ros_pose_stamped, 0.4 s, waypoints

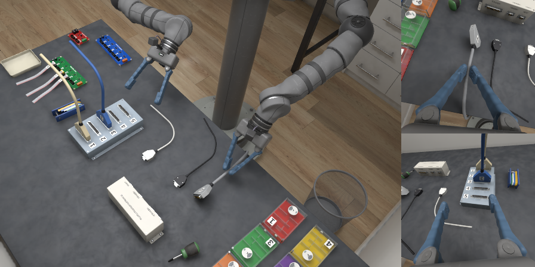R 523 -341 99, 77 -36 -53, -42 -91 0, 105. L 747 -26 56, 48 -38 -79, -60 -80 2, 8. Camera 1351 -134 1073, -58 0 -82, -11 99 8
right_pose: {position: {x: 0.5233, y: -0.3407, z: 0.0987}, orientation: {x: 0.855, y: -0.189, z: 0.472, w: 0.107}}
right_gripper: {position: 0.1053}
left_pose: {position: {x: 0.7466, y: -0.0256, z: 0.0565}, orientation: {x: 0.899, y: -0.294, z: 0.306, w: 0.110}}
left_gripper: {position: 0.0076}

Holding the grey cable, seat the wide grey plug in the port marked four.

right_pose: {position: {x: 0.5231, y: -0.3408, z: 0.0987}, orientation: {x: 0.855, y: -0.189, z: 0.472, w: 0.107}}
left_pose: {position: {x: 0.7430, y: -0.0337, z: 0.1637}, orientation: {x: 0.951, y: -0.054, z: 0.260, w: 0.162}}
left_gripper: {position: 0.0000}
